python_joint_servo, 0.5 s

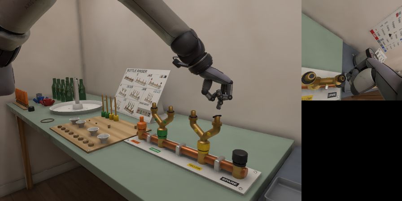R joints 152 48 -14 86 100 24 -125, 505 -515 187, 0 -5 -100, 79 -61 3, 0, tips 19 39 69, 14 43 105, 5 37 66, -9 33 56. Torso joints 760. Base. Camera -16 -775 318, 69 70 -20, 71 -71 -1
arm.servo_j([2.644, 0.838, -0.244, 1.497, 1.745, 0.420, -2.188])
arm.gripper.move(0.000)
arm.move_thumb(0.019, 0.039, 0.069)
arm.move_index(0.014, 0.043, 0.105)
arm.move_middle(0.005, 0.037, 0.066)
arm.move_ring(-0.009, 0.033, 0.056)
torso.move(0.760)
base.move(0.000, 0.000, 0.000)

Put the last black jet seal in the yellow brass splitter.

arm.servo_j([2.594, 0.744, -0.248, 1.492, 1.763, 0.486, -1.963])
arm.move_thumb(0.018, 0.037, 0.068)
arm.move_index(0.014, 0.039, 0.104)
arm.move_middle(0.005, 0.036, 0.063)
arm.move_ring(-0.009, 0.034, 0.055)
